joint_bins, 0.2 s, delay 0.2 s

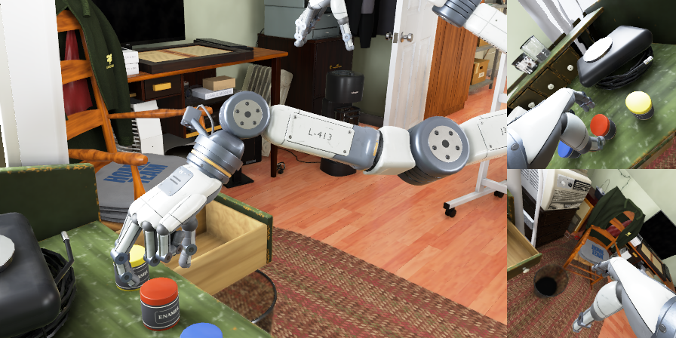R joints 117 3 -77 58 -105 95 -127, 530 31 1070, 0 0 -100, 100 0 0, 96, tips 15 -12 123, 21 106 124, 4 106 125, -13 107 122, -28 104 102. L joints 73 52 -23 33 17 -70 31, 500 648 862, 5 7 -100, -43 -90 -8, 60, tips 15 -10 124, 24 -85 125, 6 -85 125, -10 -40 66, -22 -39 60. Torso joints 420. Camera 132 1062 1217, 45 -81 -38, -87 -49 1

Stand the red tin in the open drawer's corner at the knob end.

128 128 128 128 128 128 128 255 128 128 128 128 128 128 128 128 128 128 128 128 128 128 128 120 128 130 128 130 134 131 130 128 126 128 128 132 128 128 131 128 128 128 129 128 128 128 128
